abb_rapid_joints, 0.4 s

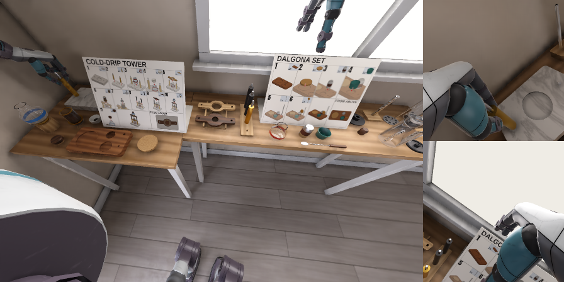R joints 117 38 -61 103 68 -88 40, 781 -78 382, -1 1 -100, 94 34 0, 119, tips 21 -14 152, 30 130 154, 6 130 155. L joints -3 89 26 54 119 -53 -44, 563 965 132, 1 0 -100, -100 -5 -1, 6, tips 21 -39 153, 24 -76 154, 9 -56 79. Torso joints 378. Base. Camera 220 25 555, 52 19 -83, 35 -94 0
T_ROB_R: MoveAbsJ [117.2,38.0,-61.2,102.9,68.1,-88.1,39.7], vmax, fine, tool0;
T_ROB_R: g_MoveTo 119.0;
T_ROB_R: Set_thumb [21.3,-13.6,151.9];
T_ROB_R: Set_index [29.9,129.6,153.6];
T_ROB_R: Set_middle [5.8,130.3,154.5];
T_ROB_L: MoveAbsJ [-3.3,89.1,26.0,54.2,119.3,-52.8,-43.7], vmax, fine, tool0;
T_ROB_L: g_MoveTo 6.4;
T_ROB_L: Set_thumb [21.3,-39.0,153.0];
T_ROB_L: Set_index [23.7,-75.9,154.1];
T_ROB_L: Set_middle [8.6,-55.6,78.7];
Set_torso [377.8];
Set_base [0.0,0.0,0.0];

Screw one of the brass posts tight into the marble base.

T_ROB_R: MoveAbsJ [117.1,38.1,-61.2,103.0,68.1,-88.1,39.7], vmax, fine, tool0;
T_ROB_R: Set_thumb [21.2,-13.5,151.9];
T_ROB_R: Set_index [30.0,129.5,153.6];
T_ROB_R: Set_middle [5.7,130.2,154.5];
T_ROB_L: MoveAbsJ [-2.0,84.4,32.9,60.4,100.9,-52.5,-25.0], vmax, fine, tool0;
T_ROB_L: g_MoveTo 0.0;
T_ROB_L: Set_thumb [21.7,-40.3,152.5];
T_ROB_L: Set_index [23.7,-74.9,153.6];
T_ROB_L: Set_middle [8.6,-55.4,78.8];
Set_base [-0.1,0.1,0.0];
